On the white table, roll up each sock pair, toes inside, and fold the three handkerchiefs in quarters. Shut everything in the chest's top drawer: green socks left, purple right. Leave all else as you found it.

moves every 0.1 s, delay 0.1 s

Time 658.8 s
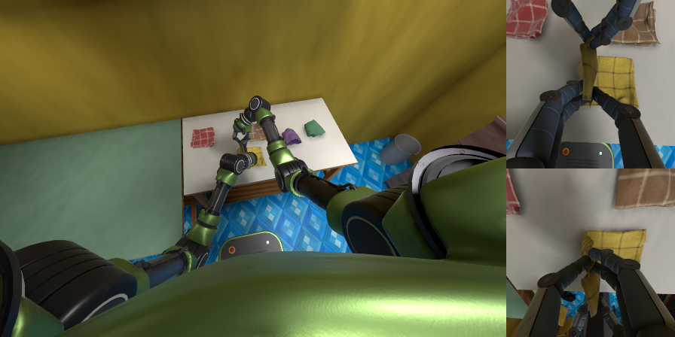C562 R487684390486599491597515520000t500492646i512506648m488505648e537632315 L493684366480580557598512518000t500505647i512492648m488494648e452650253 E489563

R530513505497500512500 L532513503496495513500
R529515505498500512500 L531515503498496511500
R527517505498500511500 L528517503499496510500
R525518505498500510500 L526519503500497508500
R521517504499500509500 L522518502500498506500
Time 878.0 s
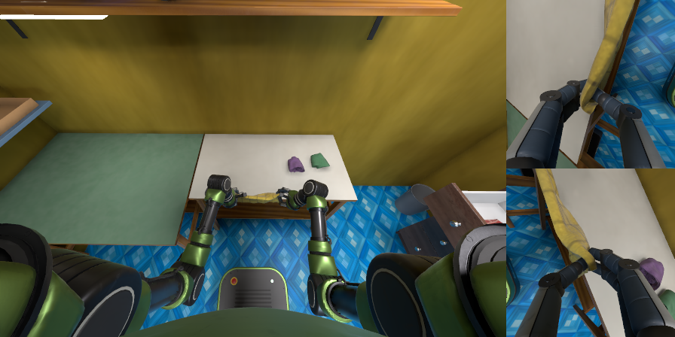C554 R536696354459570559531450581000t500493646i512505647m488505647e557654250 L478702355516584552514550414000t500506646i512494648m488493648e449653257 E500554

R500510501497502499500 L500510501497500502500
R501512503496502499500 L500512503496500502500
R501513505495503499500 L500511504496500502500
R501511508494503499500 L500510506495500503500
R500508511494504499500 L500508508495500503500
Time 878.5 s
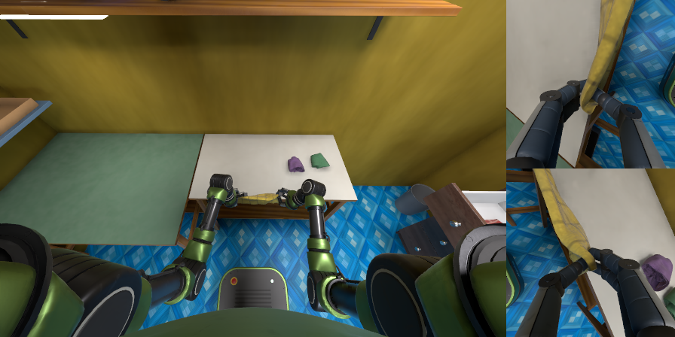C554 R536701356462574556533455583000t500493646i512505647m488505647e557653253 L478706356513587547512546412000t500506646i512494648m488493648e449652261 E500554

R500506513494503499500 L500506510495500503500
R500505514494503499500 L500505511495499502500
R500504514495503499500 L500504512496499502500
R500504514494503499500 L500504511496499502500
R500505514493504499500 L500504511495499502500
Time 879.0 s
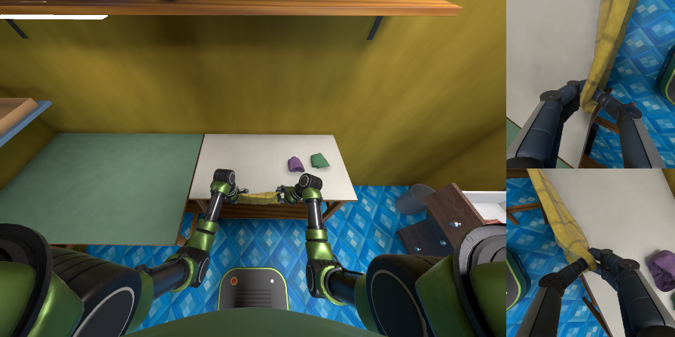C554 R536704361465579551536461585000t500493646i512505647m488505647e557653261 L478709360510590541511540409000t500506646i512494648m488493648e451651269 E500554

R500506514492504499500 L500504511494499502500
R500507514491504499500 L500504511494499502500
R500507514491504498500 L500503511494499503500
R500506514490504498500 L500503511494499503500
R500507513490504498500 L500503510494499502500
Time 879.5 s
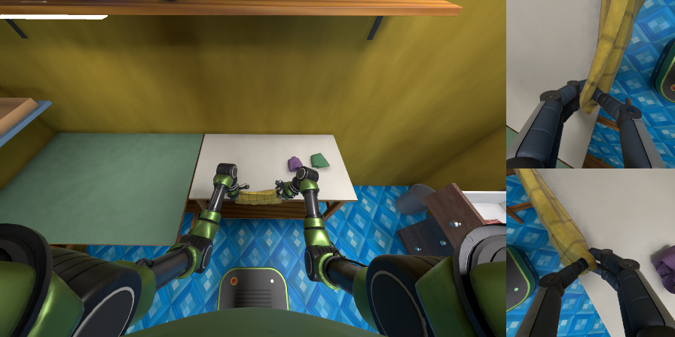C554 R536707367470585543540471587000t500493646i512505648m488505647e558650272 L478711365507594534512533406000t500506646i512494648m488493648e453648278 E500554

R500507513490504498500 L500503510494499502500
R500508513490504498500 L500503510493499502500
R500507512489504498500 L501504510493499502500
R499508512488503498500 L501505509493499502500
R499508511487502498500 L500505509493500502500
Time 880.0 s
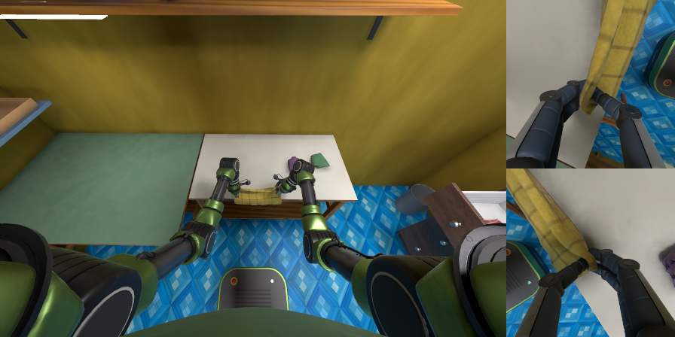C554 R536711372474592530545484588000t500493646i512505648m488505647e557646284 L478713369503597524512523404000t500506646i512494648m488493648e455643288 E500554

R500509511487502498500 L500505508492500502500
R500509510487502498500 L500506508492500502500
R500510510487502498500 L500506507492499502500
R500510509488502497500 L500507506493499502500
R500509508489502497500 L500506505493499502500
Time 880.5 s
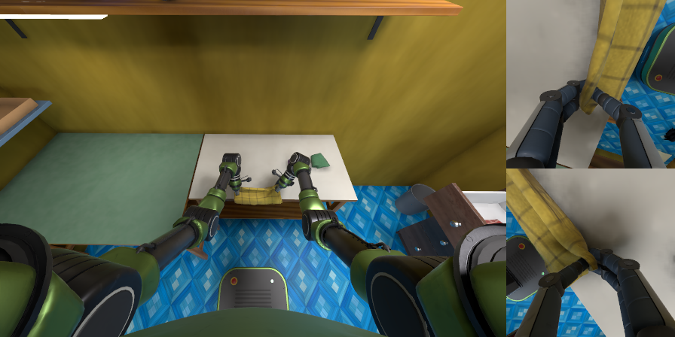C554 R536715376477596515546498589000t500493646i512505648m488505647e557637300 L478716372501599514512514402000t500506646i512494648m488493648e458636299 E500554

R500507505490502498500 L500505504495500502500
R500505503493501499500 L500503502496500501500
R500502501495501499500
R500500499498500499500
hold
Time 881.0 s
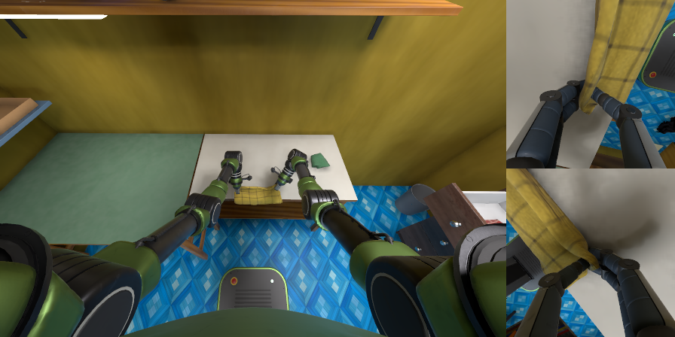C554 R537717378479598505548505588000t500493646i512505648m488505647e557628311 L478717373499600509512509401000t500506646i512494648m488493648e459631306 E500554

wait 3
L499499500t500487494i500510495m500510495
L499498501501500501500t500497497i500501498m500501498
L498497501t500514499i500486499m500486499
L499495501502500501500t500520499i500482499m500482499
L499494501502500500500t500524500i500479500m500479499
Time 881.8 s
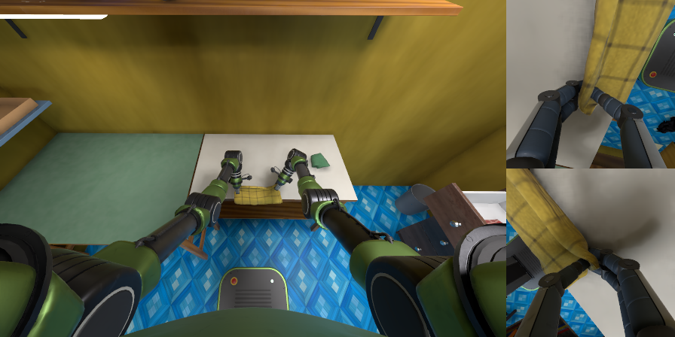C554 R537717378480598505548505588000t500493646i512505648m488505647e557628310 L478717374498600509512509401007t500512645i512488646m488487647e459631306 E500554

L499494501503500500500t500516500i500485500m500486500
L499495502505500500500m500492500
L500496503506500501500
L500495504508500501500i500499500
L500495505509500501500
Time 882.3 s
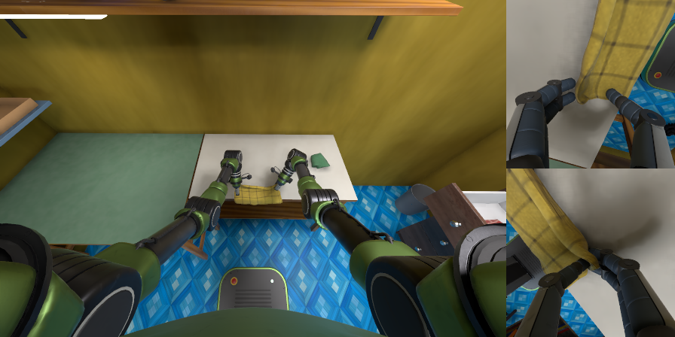C554 R537717378480598505548505588000t500493646i512505648m488505647e557628310 L478715376498599516512516402045t500532645i512470646m488470646e459634302 E500554

L500495505509500501500
L500495507509500501500
L500496508509500501500
L501497510509500501500
L501498512509500501500
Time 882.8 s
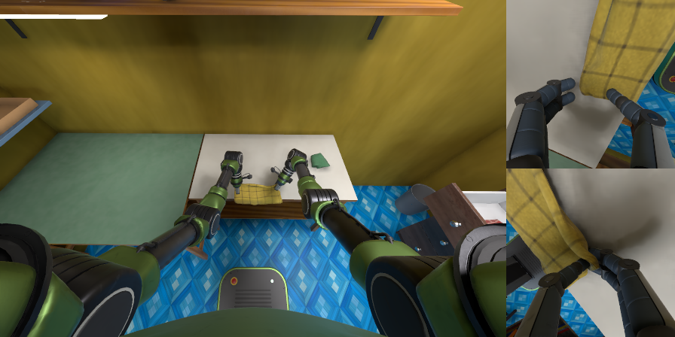C554 R537717378480598505548505588000t500493646i512505648m488505647e557628311 L478713379496596528512528405045t500532645i512470646m488470646e458637297 E500554

L501498513509500501500
L501498513509500501500
L501499511509500501500
L501500508509500501500
L501500507509500501500
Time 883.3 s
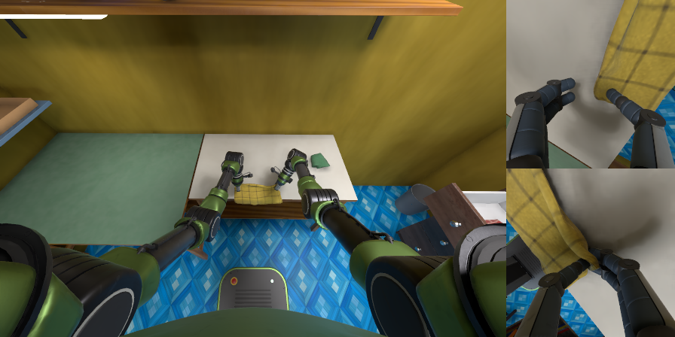C554 R537717378480598505548505588000t500493646i512505648m488505647e557628311 L478713384495592538511539408045t500532645i512470646m488470646e459638296 E500554

L501501506507500501500
L501502506505500501500
L501502506
L501502505502500500500
L501501504
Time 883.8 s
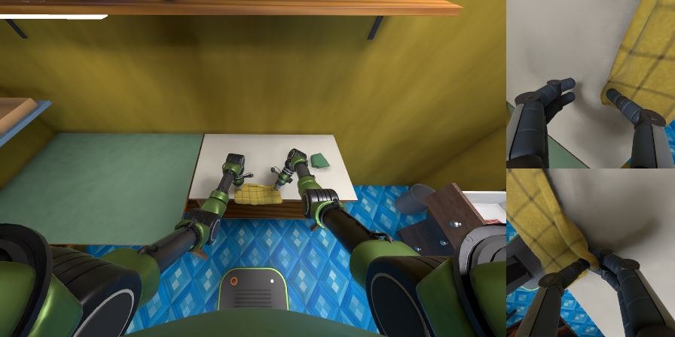C554 R537717378480598505548505588000t500493646i512505648m488505647e557628311 L479714387494589545511546412045t500532645i512470646m488470646e459639295 E500554

hold
hold
hold
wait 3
L500495497502500500500
L500489494504501501500
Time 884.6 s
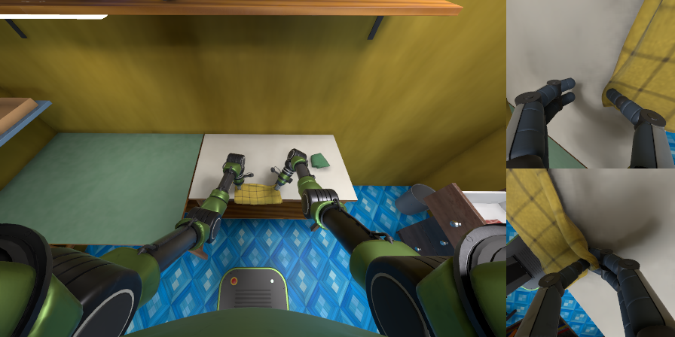C554 R537717378480598505548505588000t500493646i512505648m488505647e557628311 L479714388494589546511546412045t500532645i512470646m488470646e459638295 E500554

L501481490507503501500
L503475486510504501500
L505476480514505501500
L508480474517505500500
L512487469518506500500
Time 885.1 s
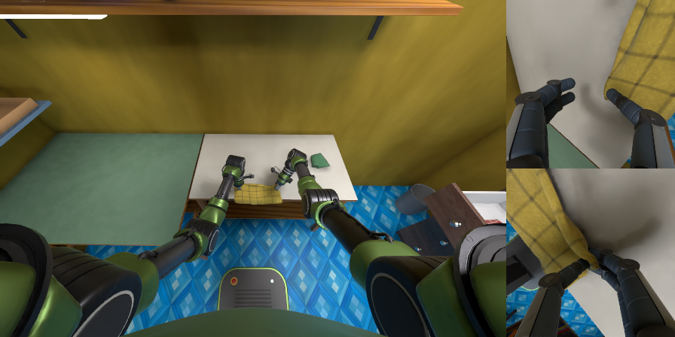C554 R537717378480598505548505588000t500493646i512505648m488505647e557628311 L480706383496581559506559419045t500532645i512470646m488470646e457646281 E500554

L515491466519506500500
R499499498 L519494465518506500500
R499498497 L521496464517506500500
L523497465516506499500
R500498497 L524498465516506499500
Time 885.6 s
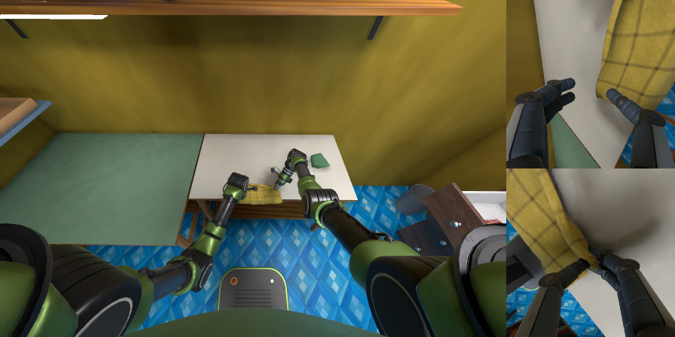C554 R536717377480598505548505588000t500493646i512505648m488505647e556629310 L487703371501566575500575434045t500532645i512470646m488470646e452652259 E500554

L525499466516505499500
R500499497 L526500467516505500500
R500499497 L527500469517506499500
R500499497 L529501470517507499500
R500499497 L530503472515507498500
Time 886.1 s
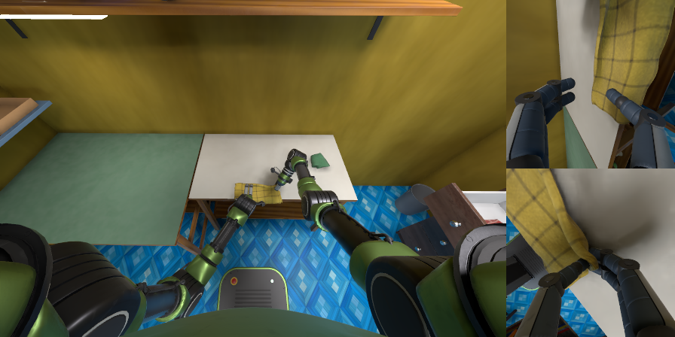C554 R537717377480598505548505588000t500493646i512505648m488505647e556630309 L498703359507548588497588453045t500532645i512470646m488470646e446654246 E500554

R500499496 L531506474513506498500
L531510476511506498500
R499499496 L531513477511506498500
L531515479510506498500
R499499497 L531517480510506498500
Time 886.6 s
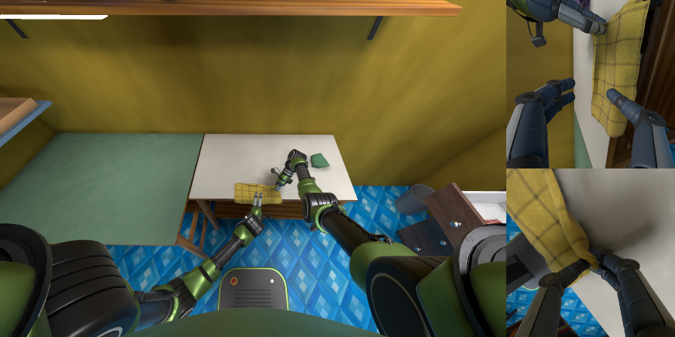C554 R537717376480598505548505588000t500493646i512505648m488505647e556631308 L510706350515531594495595469045t500532645i512470646m488470646e443654243 E500554

R500499497 L532519482510506498500
L532521485510506498500
L532523488510506498500
L531525493510505498500
L528526498510504497500
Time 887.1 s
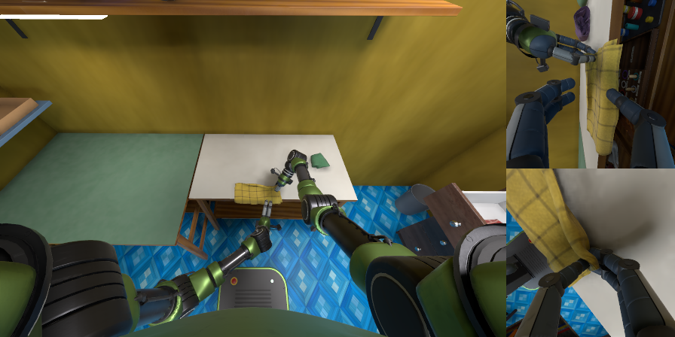C554 R536717376480598505548505588000t500493646i512505648m488505647e556632307 L523714344523517596496599483045t500532645i512470646m488470646e448654247 E500554

L525527502509503497500
L519523504507503498500
L514518504505502499500
L507511503
R499499498 L503505501
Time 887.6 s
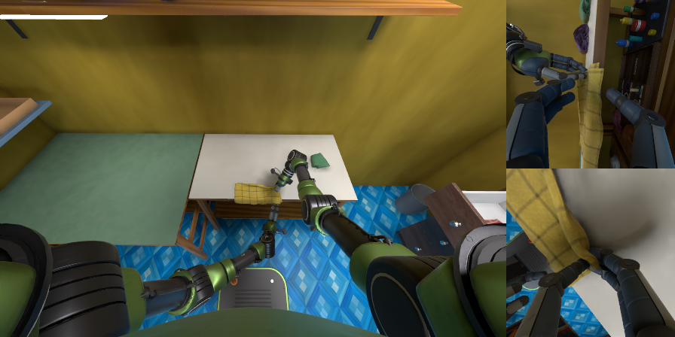C554 R536717375480598505548505588000t500493646i512505648m488505647e556632307 L532723345527505596498600495045t500532645i512470646m488470646e458652254 E500554

hold
hold
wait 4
L499500499
hold
hold
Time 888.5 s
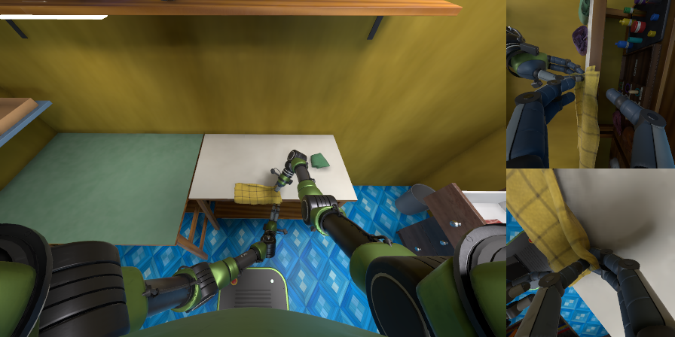C554 R536717375480598505548505588000t500493646i512505648m488505647e556632307 L532724345527505596498600495045t500532645i512470646m488470646e459652254 E500554

L499499499
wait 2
L500499502501499499500
L501499506501498499500
L502500510502497499500
L503500512502496500500
L503500513502495500500
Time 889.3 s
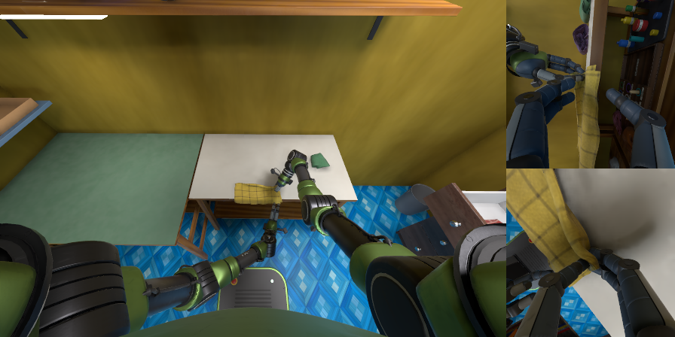C554 R536717375480598505548505588000t500493646i512505648m488505647e556632307 L533724347525504597499600496045t500532645i512470646m488470646e462652256 E500554

L503500514502495499500
L503500514502495499500
L503500514502495499500
L503499512502495500500
L502499510
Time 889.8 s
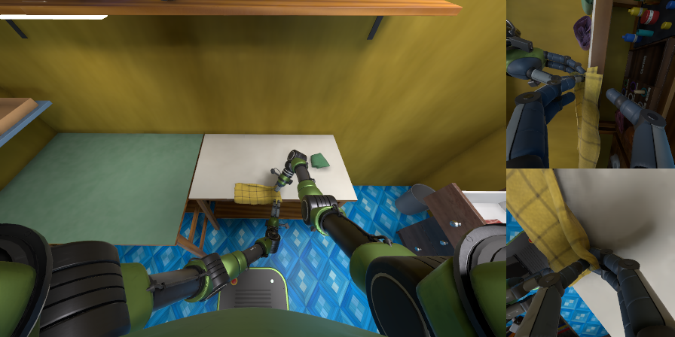C554 R536717375480598505548505588000t500493646i512505648m488505647e556632307 L534724354518500598500600500045t500532645i512470646m488470646e470649262 E500554

L501499506501497500500
L500499503
hold
hold
hold
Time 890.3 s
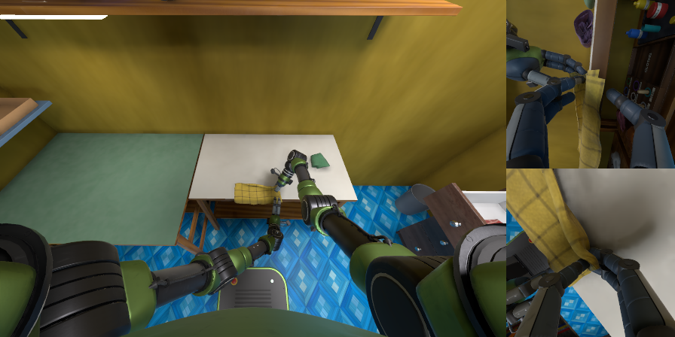C554 R536717375480598505548505588000t500493646i512505648m488505647e556632307 L534724356515500599500600500045t500532645i512470646m488470646e473648264 E500554

Lt500496500i500505500m500505500
L499499498
Lt500496500i500505500m500505500
L499498498t500496500i500505500m500505500
Lt500496500i500505500m500505500
Lt500496500i500505500m500505500
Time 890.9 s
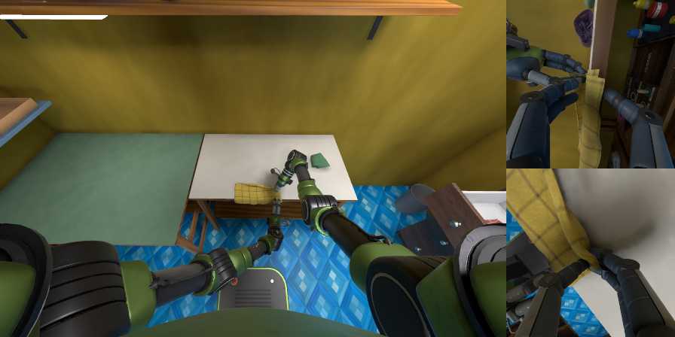C554 R536717375480598505548505588000t500493646i512505648m488505647e556632307 L534723355515500599500600500032t500526645i512477646m488477646e473648264 E500554

L500497499t500496500i500505500m500505500
Lt500496500i500505500m500505500
Lt500496500i500505500m500505500
L499498499t500496500i500505500m500505500
L499498499t500496500i500505500m500505500
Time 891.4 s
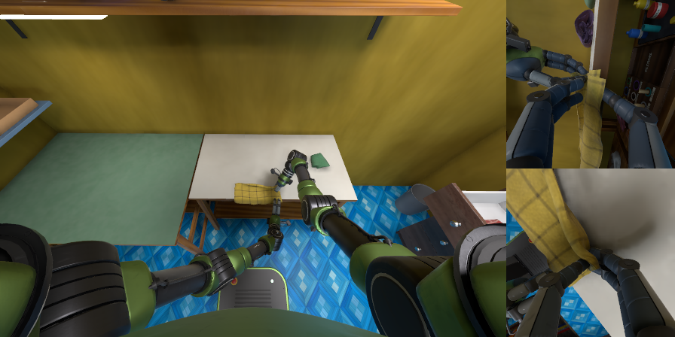C554 R536717375480598505548505588000t500493646i512505648m488505647e556632307 L534723355515500599500600500019t500520645i512484646m488484646e472648264 E500554

L499497499t500496500i500505500m500505500
Lt500496500i500505500m500505500
Lt500496500i500505500m500505500
L500498499t500496500i500505500m500505500
L500498499t500496500i500505500m500505500
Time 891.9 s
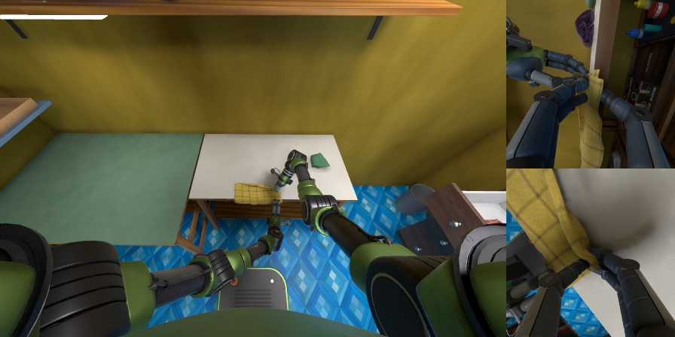C554 R536717375480598505548505588000t500493646i512505648m488505647e556632307 L534722355515500599500600500007t500515645i512490647m488490647e472648263 E500554

Lt500496500i500505500m500505500
L499498499t500496500i500505500m500505500
Lt500496500i500505500m500505500
Lt500495500i500505499m500506499
Lt500494500i500505499m500505499
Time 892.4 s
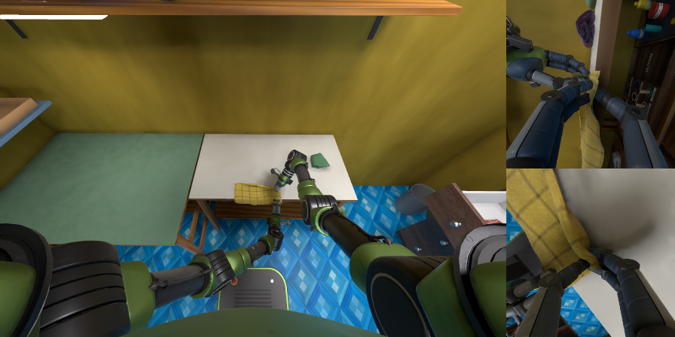C554 R536717375480598505548505588000t500493646i512505648m488505647e556632307 L534722355515500599500600500000t500511646i512495648m488495648e471649263 E500554

Lt500495498i500505498m500505498
Lt500490496i500509497m500510496
Lt500486493i500513494m500513494
Lm500513494
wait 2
R500498499500502500500 L500498500499500497500
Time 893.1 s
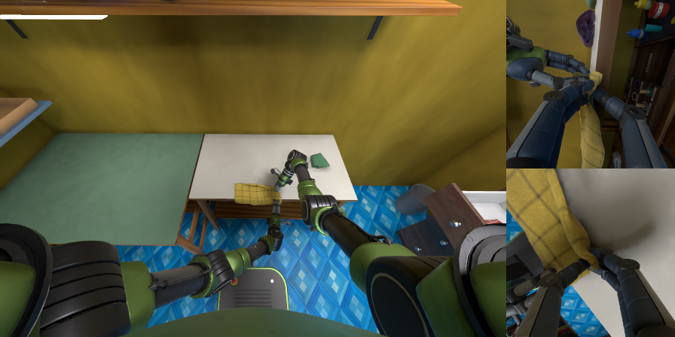C554 R536717375480598505548505588000t500493646i512505648m488505647e556632307 L534722355515500599500600500000t500510646i512497648m488495648e471649263 E500554

R499496500499504499500 L499495499498501495500
R498493500499507498500 L499491499496501491500
R497490501498509497500 L498487498494501488500
R496488501498512497500 L497484498493501486500i500511495
R495487501497513497500 L496483498493501484500
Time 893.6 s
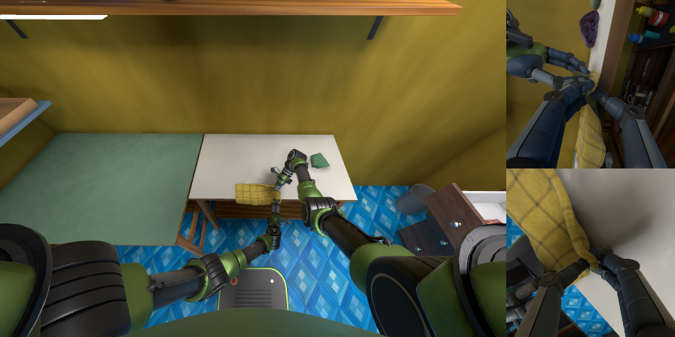C554 R536714376483598505558505582000t500493646i512505648m488505647e556633305 L534718355516505599514599493000t500509646i512498647m488496648e465651259 E500554

R494487501497513497500 L496483498493501484500
R494487501497513497500 L495483498493501483500
R493487501497514496500 L495484498493501483500
R493487501496514496500 L494484498493501483500
R491487501495514495500 L493484499493501483500
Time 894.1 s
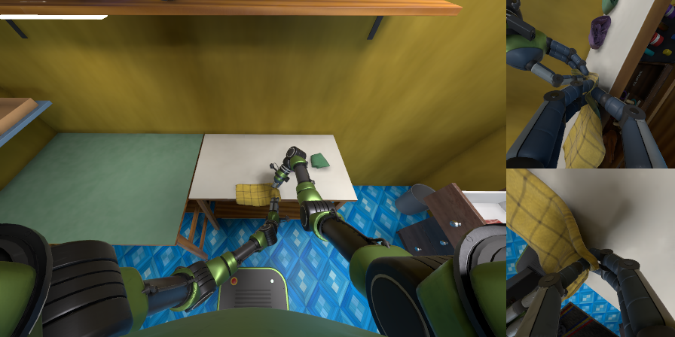C554 R534709377489599503571506570000t500493646i512505648m488505647e555635303 L532713355519510598534593484000t500509646i512498647m488496648e456653254 E500554

R490487501493514495500 L492484498493501483500
R489487501493515494500 L490484499493500483500
R488487501492515494500 L489484498492500483500
R487487501492515494500 L487484499492500483500
R486487501492515495500 L486485498493500483500
